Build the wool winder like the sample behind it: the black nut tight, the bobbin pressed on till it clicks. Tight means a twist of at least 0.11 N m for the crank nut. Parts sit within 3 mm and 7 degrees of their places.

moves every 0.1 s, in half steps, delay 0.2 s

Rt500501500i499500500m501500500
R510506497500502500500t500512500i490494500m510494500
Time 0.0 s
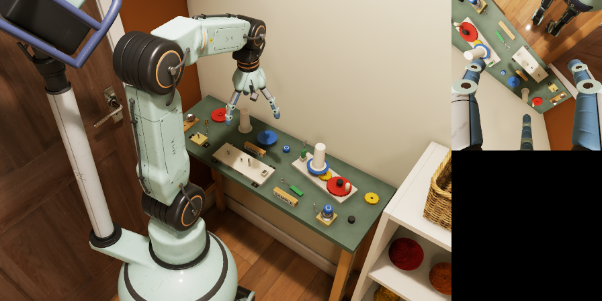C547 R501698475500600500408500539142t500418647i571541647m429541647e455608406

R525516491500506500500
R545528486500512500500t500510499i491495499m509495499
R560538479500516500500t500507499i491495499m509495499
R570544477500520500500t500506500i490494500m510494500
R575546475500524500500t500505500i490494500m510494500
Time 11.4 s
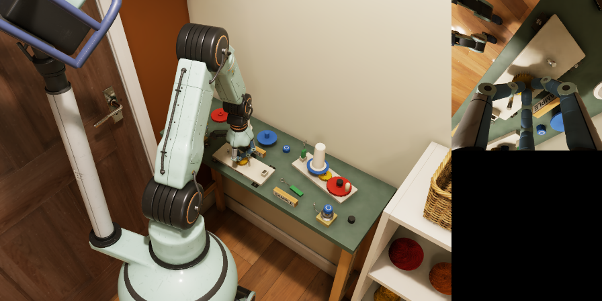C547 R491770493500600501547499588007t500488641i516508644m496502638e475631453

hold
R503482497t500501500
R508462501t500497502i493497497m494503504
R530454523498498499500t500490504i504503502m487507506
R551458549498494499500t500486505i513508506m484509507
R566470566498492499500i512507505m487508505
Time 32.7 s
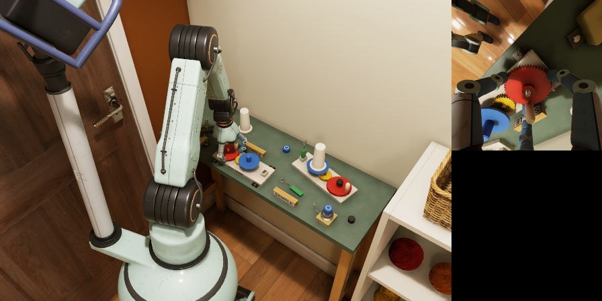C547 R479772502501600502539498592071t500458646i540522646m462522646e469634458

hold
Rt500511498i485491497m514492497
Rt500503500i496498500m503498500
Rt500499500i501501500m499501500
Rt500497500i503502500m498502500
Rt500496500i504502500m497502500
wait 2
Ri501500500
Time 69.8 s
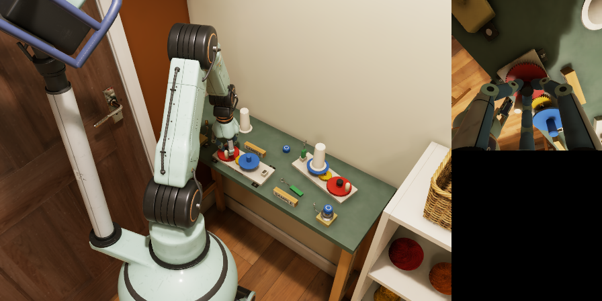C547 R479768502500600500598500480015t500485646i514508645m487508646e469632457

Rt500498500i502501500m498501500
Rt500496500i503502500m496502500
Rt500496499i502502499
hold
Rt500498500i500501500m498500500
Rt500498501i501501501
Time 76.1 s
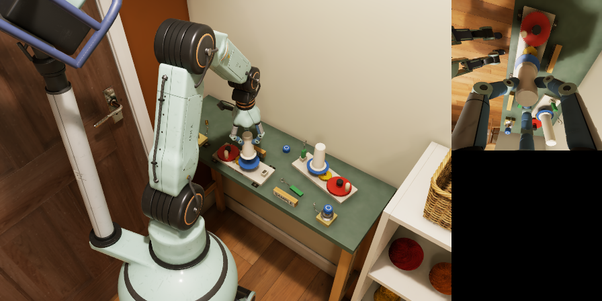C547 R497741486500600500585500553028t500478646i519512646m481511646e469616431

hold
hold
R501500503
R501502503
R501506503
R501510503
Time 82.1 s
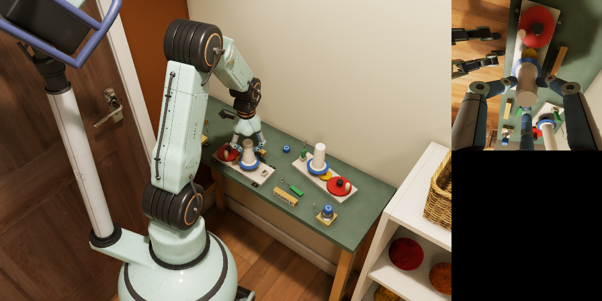C547 R498750486500600500585500553035t500474645i522513646m478513646e472620438

R506446496t500497501
R524456484497498501500t500498500i502501500
R553492465497494503500t500498500
R575524455496492505500
R578538452496492505500
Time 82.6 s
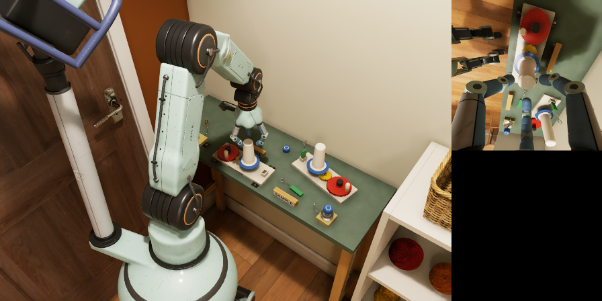C547 R501741484499600500584501554049t500468646i528516646m472516647e471617431

R573542452495492502500
R572544451495492502500
R573546454495492502500
R573548454497492503500
R567548458497492503500
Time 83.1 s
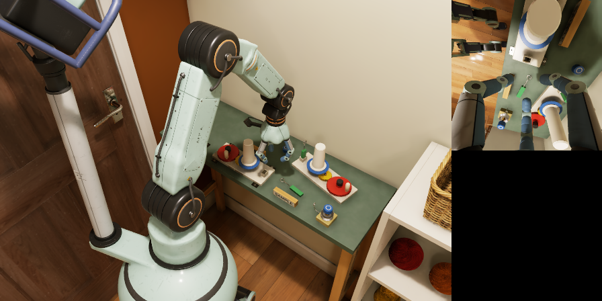C547 R522751471495600496579507561050t500467646i529517646m472516647e485624436

R559546461496494500500
R546542471497496501500
R529534482497496501500
R515522491
hold
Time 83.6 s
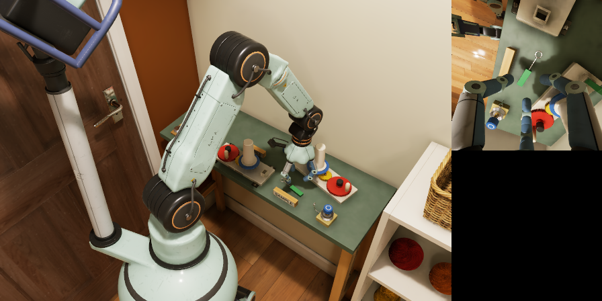C547 R538763461492599492575511565050t500467646i529517646m472516647e499632438

hold
hold
R503520499500502500500
R503538497
R503542499
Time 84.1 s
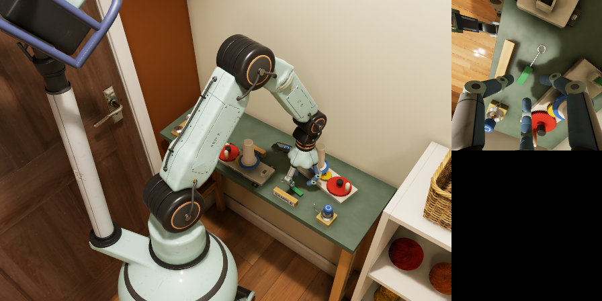C547 R539766460493599492575511565050t500467646i529517646m472516647e500634439

R502536501
R500528500
R500520500
hold
Ri500501501
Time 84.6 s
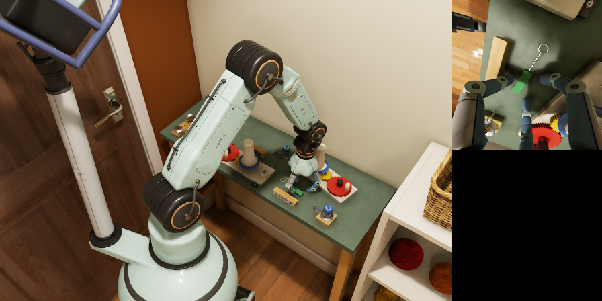C547 R539775460493599492575511565050t500467646i529516646m472516646e504639442

hold
Ri500501502m500501501
Rt500505500i497499501m505498500
Rt500511500i491496501m510495500
Rt500511500i491495501m511495500
Rt500511500i490495500m510495500
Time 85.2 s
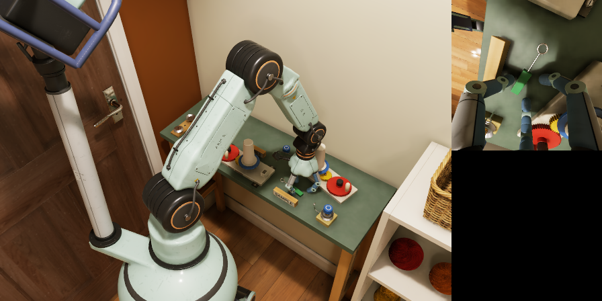C547 R539775460493599493575510565042t500472646i527515646m475514646e504639441

Rt500504500i490495500m504498500
Rt500504500m504498500
Rt500499500i497499501m499500500
Rt500504498i499499499m503497498
Rt500509496i493496496m509494495
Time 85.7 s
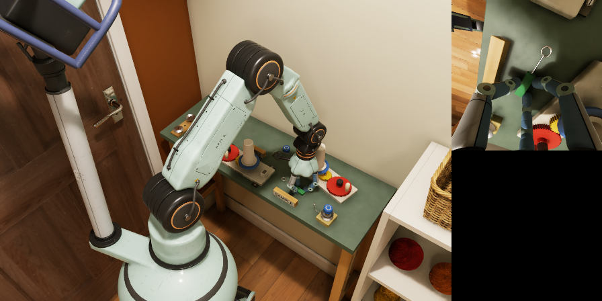C547 R540775460493599492575510565023t500480647i516509646m483510646e504639441

Rt500513494i488492493m515491492
R499502497t500513494m513491493
R498482499i492492495m508491495
R497460503t500513494i495491496m504491497
R490438520501496498500t500512495i493493495m506492496
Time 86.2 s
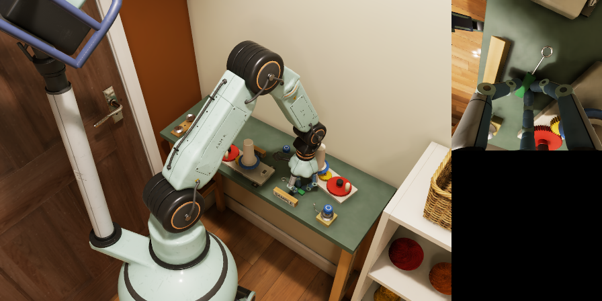C547 R539774460493599492575511565012t500482646i510509643m493509643e504638441

R482430540503494499500
R470438563503494499500
R461456579503492499500
R457472590503492499500
R454484596503492499500
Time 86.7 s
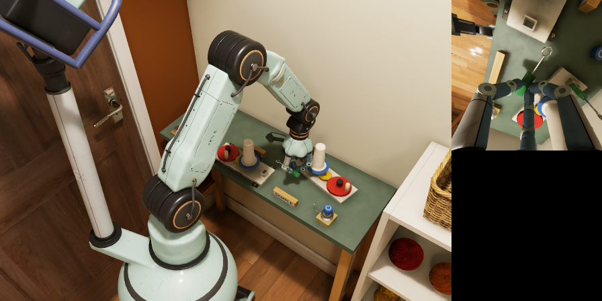C547 R533759473495600493572509569010t500483645i508509642m494509643e493630441

R453494595504490500500
R453500595504490500500
R453502595505490498500
R453502595505490498500
R453504593503492499500
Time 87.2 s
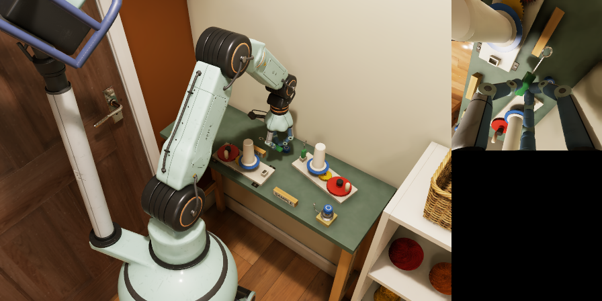C547 R520756499497600496566505575010t500483645i508509642m494509643e486634451

R455508594503492499500
R455518594505490498500
R455530590505490498500
R462548573504492500500
R473562556504494500500
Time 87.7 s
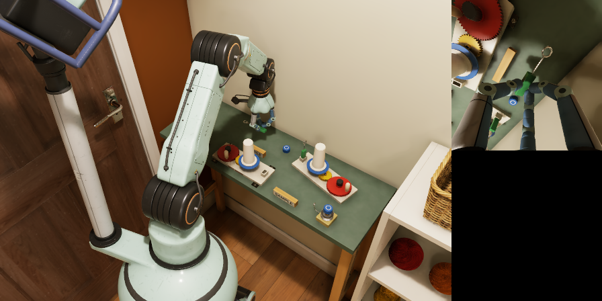C547 R507760525499600498559502581010t500483645i508509642m494509643e481644463

R485562533503496499500
R492550514
R497532503503498499500
R500516500
R501510498
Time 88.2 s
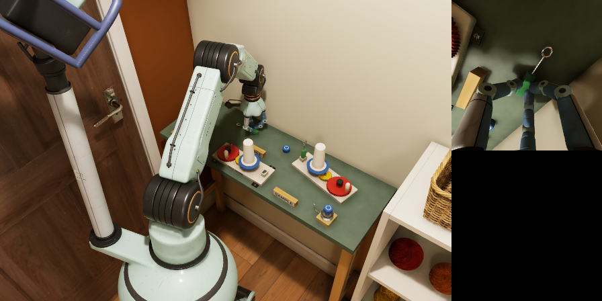C547 R503774533500600500556500583010t500483645i508509642m494509643e480655472

R501510498
R501510498
hold
hold
R500500500
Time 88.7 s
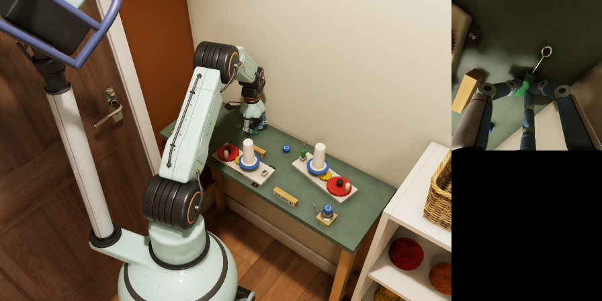C547 R503775533500600500556500583010t500483645i507509642m494509642e480655472

hold
R502502501
hold
R500500500
hold
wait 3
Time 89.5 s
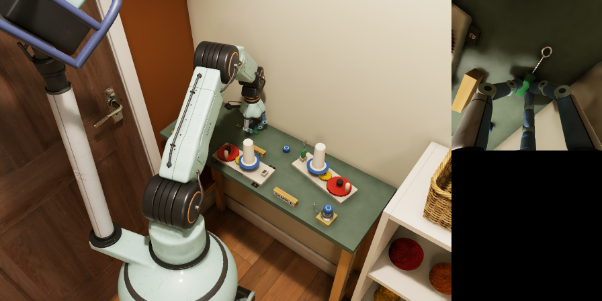C547 R503775533500600500556500583010t500483645i507509642m494509643e480655472

Rt500508496i497494497m503495497
Rt500501499i504499501m495499501
Rt500493501i512504504m486504504
Rt500490501i515505504m484506504
Rt500490501i514505503m484505503
Rt500495500i507502501m492502501
Rt500499500
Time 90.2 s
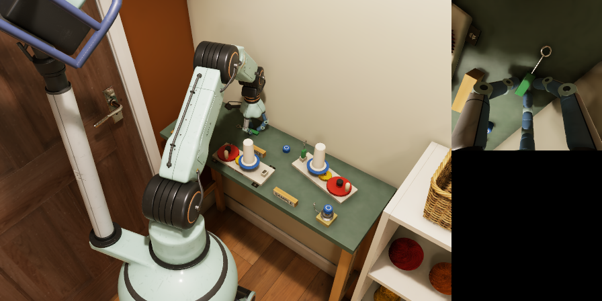C547 R503775533500600500556500583034t500474646i521513646m480514646e480655472

hold
R500496500500498500500
R499488497498496499500
R498482495495490496500i498499499m502499499
R493482495493478491500t500505499i493496498m507496498
R489486495491470490500t500501500i498499500m502499500
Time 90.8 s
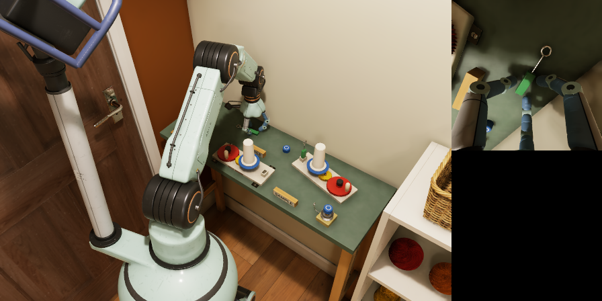C547 R503773533501600499554501584038t500473646i523514646m476514647e479653471

R484488496489468489500t500505499i494496498m507496498
R484490496487468488500t500501500i500499500m501499500
R484490498487468488500t500506498i493496497m507496497
R484492498486468488500t500500501i500500501m500500501
R486492498485468489500t500504499i495497498m506497498
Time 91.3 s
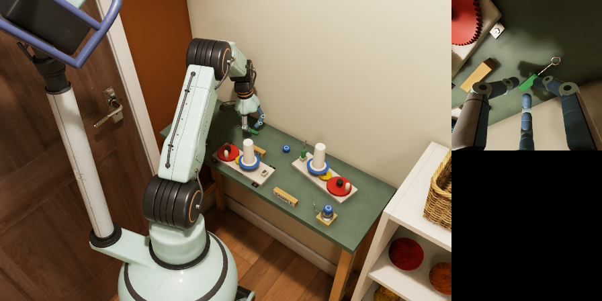C547 R500769531512599491528505596026t500477645i518510645m482510645e474652472

R487494501484468491500t500497502i505503503m495503503
R485496500482468491500m495503502
R486496503482470491500
R488494504481470492500
R490496504481470494500
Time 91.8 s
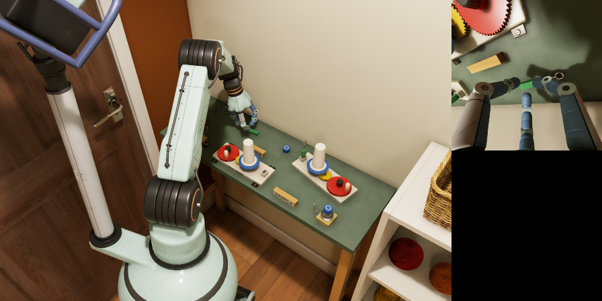C547 R496767531525595483499518598028t500477647i519511646m481511646e468654475

R489496506481468494500
R491496507479470494500
R493498508479472494500
R494498510479472494500
R493496512478470495500
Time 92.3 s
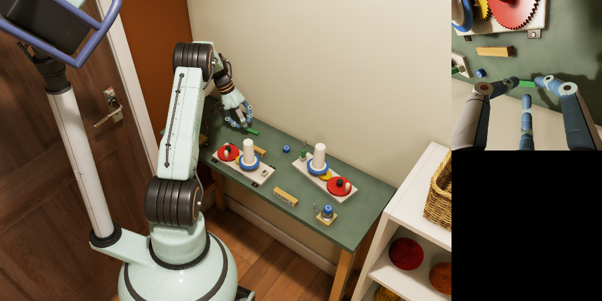C547 R493766532537589474473537589031t500477647i520512647m480512647e463659479

R493498512476472496500
R495498511476474496500
R495498513476474496500
R494498515474472496500
R494500515474474496500
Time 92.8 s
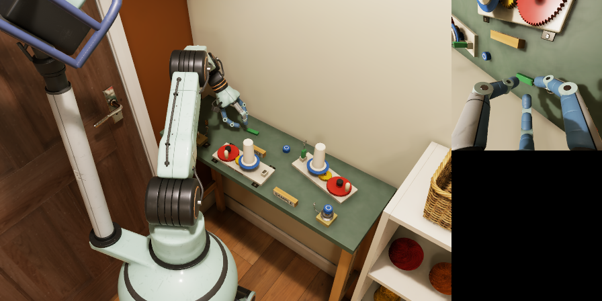C547 R492765535548581467453556569031t500477647i520512647m480512647e459668483

R494502515475478498500
R497504514478480500500
R498506510485486500500
R500504504490492498500
R501504503
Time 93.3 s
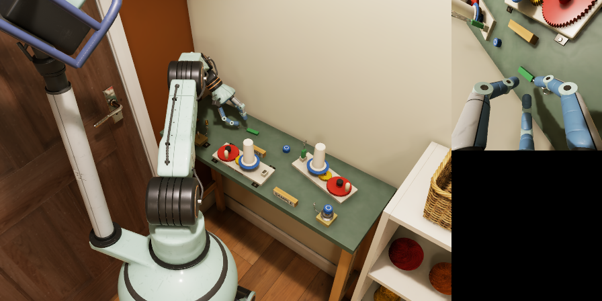C547 R491765539557572461442569543031t500477647i520512647m480512647e455679487

hold
hold
hold
R509512493500496500500
R519524486500494500500
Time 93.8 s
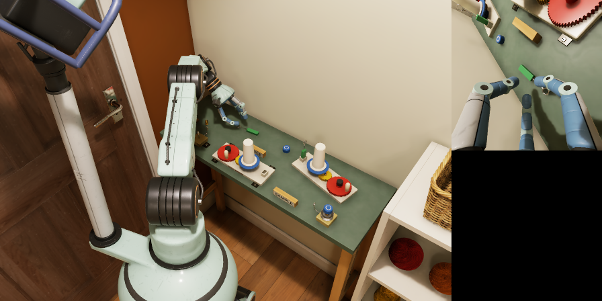C547 R491766539558571460441571540031t500477647i520512647m480512647e455681487

R527528481
R530528480
R526526485
R515520489
R509516495
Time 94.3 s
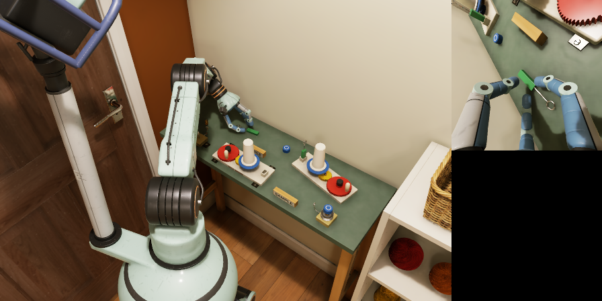C547 R498773535559571462440571538031t500477647i520512647m480512647e458680487

R505512498
R503510497
hold
Ri501504501m499504502
R503506499i501505501
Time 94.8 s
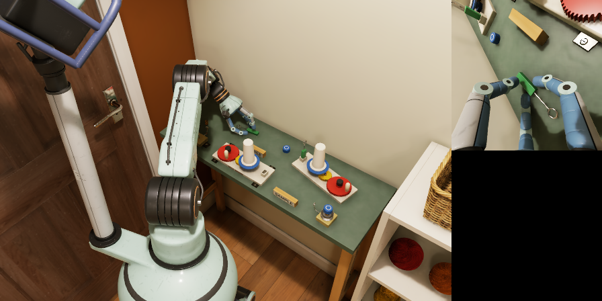C547 R499775534559571462440571538028t500477647i520508646m481509646e459680487

Rt500507500i495501501m504501502
Rt500503499i499502500m501502500
Rt500505498i494499498m506499498
R503506499t500508497i489497496m510497496
Rt500509497i489496496m511496496
Rt500506498
hold
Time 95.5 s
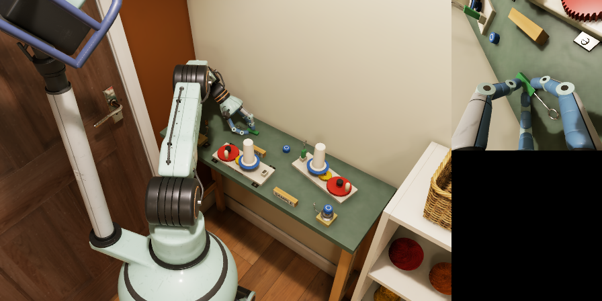C547 R499775534559571462440571538014t500486644i514506644m486505644e459681487

Rm508499497
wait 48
R500496500
R500478500503500503500
R501456498505500509500
R502432494511500515500
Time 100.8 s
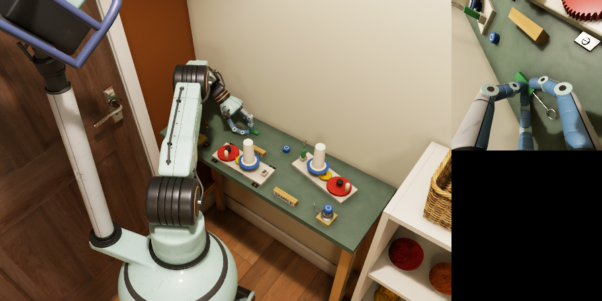C547 R499774534559572462440570539010t500490643i514505644m486504644e459679486

R504416491517502522500
R504410484521502528500
R507418477520504530500
R509424471520504530500
R511432463520502530500
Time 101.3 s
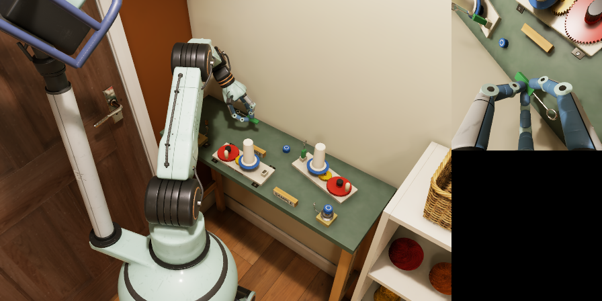C547 R500753531542587474428549549010t500490643i514505644m486504644e465652474

R512440455521502528500
R515448448521504528500
R515458441520504530500
R517468438520502530500
R518478436520502530500
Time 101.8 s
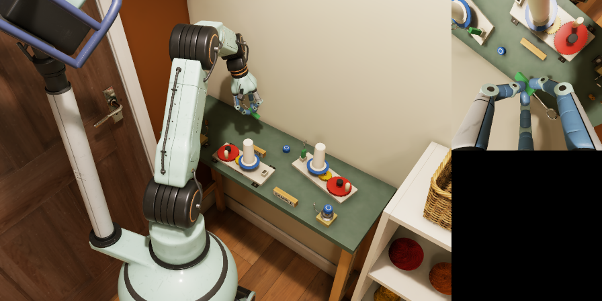C547 R502738519516599493420517558010t500490643i514505644m486504644e471630453

R516486433520502530500
R518494430520502530500
R518500430518502529500
R516504429518502529500
R517508427520502530500
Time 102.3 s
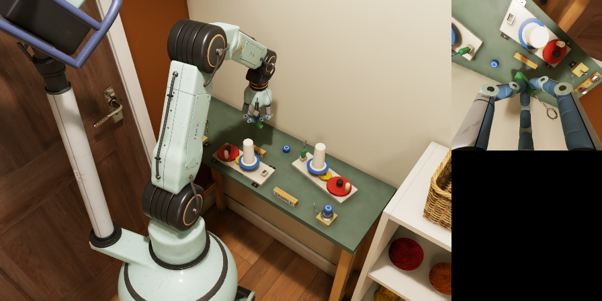C547 R507735501489599513421483559010t500490643i514505644m486504644e475620436

R517516427520502530500
R517524431521502528500
R516536433521502528500
R515548437521502528500
R512562449521502528500
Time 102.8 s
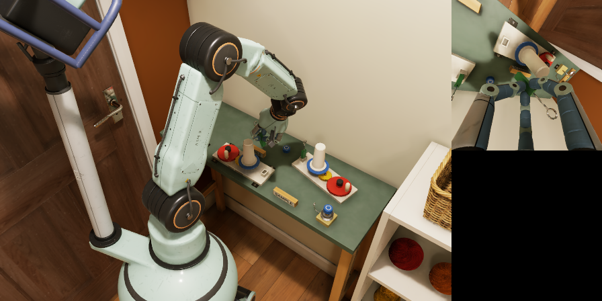C547 R511740482464587532432451555010t500490643i514505644m486504644e485620429

R509570463520502525500
R505566478515500521500
R502554490509500515500
R502532496506500507500
hold
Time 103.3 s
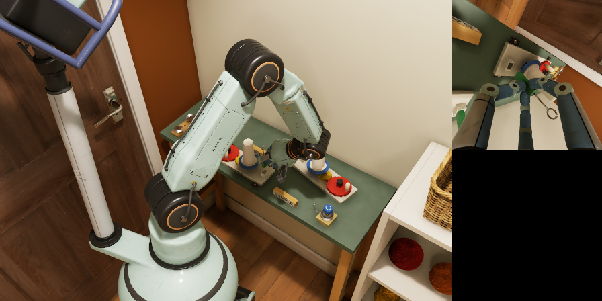C547 R512756473447571546445430546010t500490643i514505644m486504644e506635432

hold
hold
hold
hold
hold
hold
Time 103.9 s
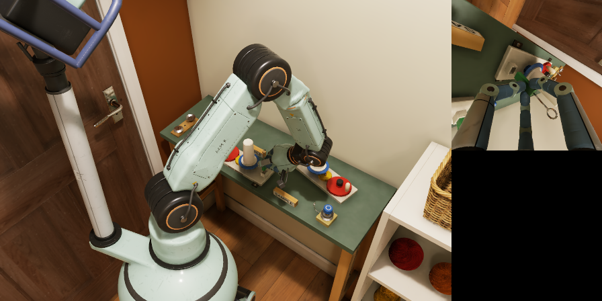C547 R513757473446570547446429545010t500490643i514505644m486504644e508636432

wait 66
R500502500
R502504501501502503500
R503508503502504505500
R502510501503502503500
R500510500
R500512500
R500512500
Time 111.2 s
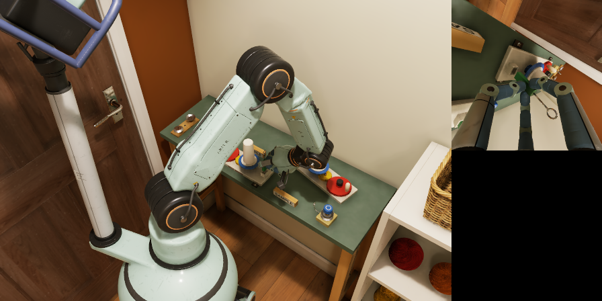C547 R513759473445568548448427545010t500490643i514505644m486504644e510638432

R500510500
R500510500
R500512500
R500512500
R500512500
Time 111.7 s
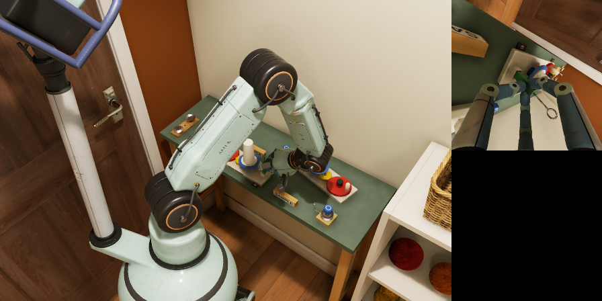C547 R513762473445568548448427545010t500490643i514504644m486504644e512641433

R500510500
R500510500
R500508500
R500508500
R500506500
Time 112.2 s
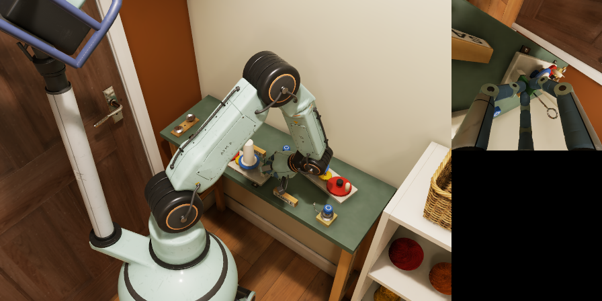C547 R513765473446568548448427545010t500490643i514504644m486504644e513643434

R500508500
R500510500
R500498500
hold
hold
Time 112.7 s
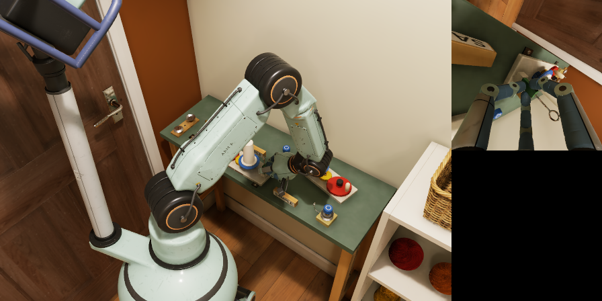C547 R513767474445568549448427545011t500490643i514505644m486506645e514643434

hold
hold
hold
hold
hold
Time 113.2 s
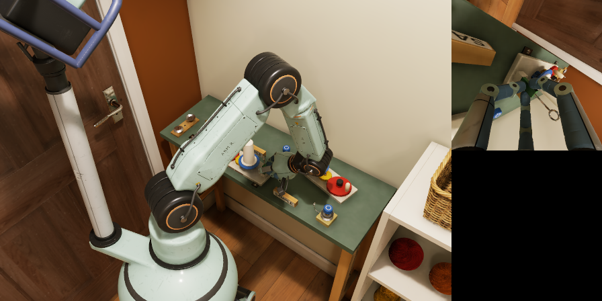C547 R513766473446568548448427545010t500490643i514504644m486505645e514643434

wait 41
Rt500497501i495501498m505500498
Rt500491502i501504500m499504500
Rt500487503i507508502m493507502
Rt500489503i508507503m492507502
Ri507505502
Ri503502501
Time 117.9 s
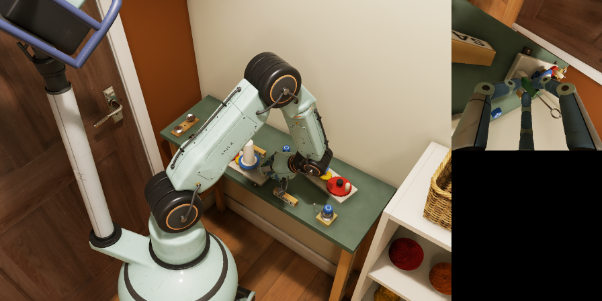C547 R513766473446568548448427545028t500478646i519511646m481511646e514643434

Rt500499500m499501500
Rt500497500i502501500m498502500
R507492494t500492500i507504500m493504500
R514480486i506504500
R524460479
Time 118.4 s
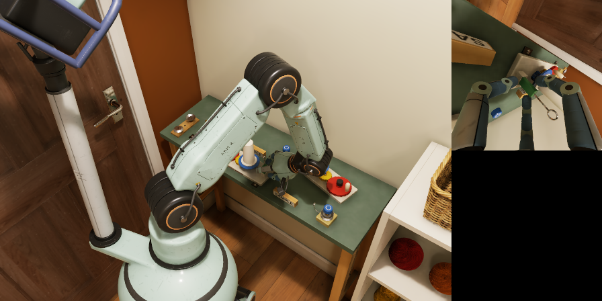C547 R514765473446569548448427545040t500472647i524514647m476514647e514643434

R530442473
R530422473
R527408476
R521412480
R518428483
